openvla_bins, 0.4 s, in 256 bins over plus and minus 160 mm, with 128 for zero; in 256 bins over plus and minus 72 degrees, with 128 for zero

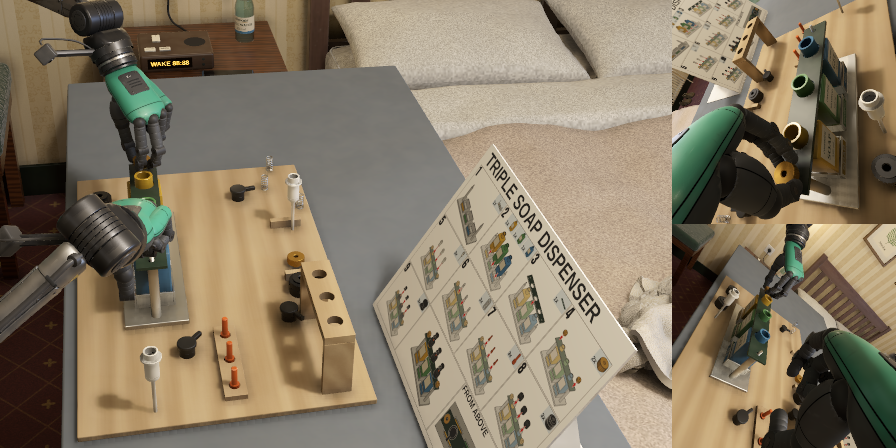R -240 53 1142, 3 63 78, -3 -77 63, 21, tips 16 21 106, 17 72 107, 6 43 75, -10 40 66, -22 39 59. L -305 -101 1487, -2 84 54, -69 -41 60, 16, tips 16 -30 124, 23 -59 125, 6 -63 125, -10 -43 56, -22 -42 51. Base. Camera 902, 4 -82 -56

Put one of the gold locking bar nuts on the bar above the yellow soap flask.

128 128 128 128 128 128 57 128 128 128 128 128 128 128 128 128 128 128 128 128 128 128 129 127 128 128 128 129 30 130 138 131 128 125 130 128 122 131 128 128 128 128 128 128 128 128 128
